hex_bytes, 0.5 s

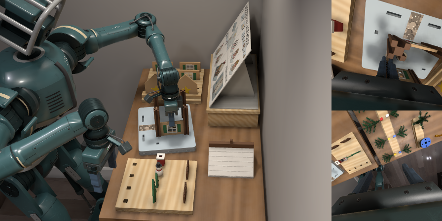R -215 873 887, 0 100 0, -31 0 -95, 84. L -45 1116 1410, -1 100 -1, -5 0 100, 5. Base. Camera 1202, -4 60 80, 100 6 0

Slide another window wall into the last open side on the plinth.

8008008008008008003C88017FB7FF8007F4800C7F800800800
